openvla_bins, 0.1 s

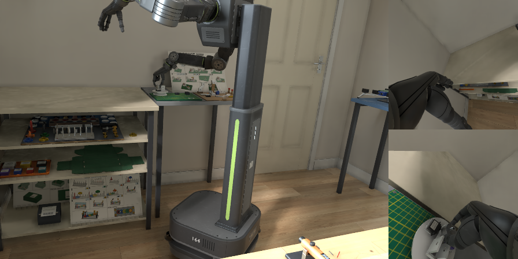R -230 -283 2041, -9 94 32, -98 -2 -21, 11, tips 12 23 104, 12 56 105, 5 38 52, -9 36 47, -18 35 43. L -344 -427 1369, -6 95 29, 86 20 -46, 81, tips 13 10 103, 18 -89 104, 3 -90 105, -11 -90 102, -24 -88 86. Base. Camera 1205, 6 -96 -29

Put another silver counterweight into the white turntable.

128 128 128 128 128 128 0 128 124 129 128 132 129 128 128 128 128 128 128 128 128 128 128 128 128 128 128 128 255 128 128 128 128 128 128 128 128 128 128 128 128 128 128 128 128 128 128
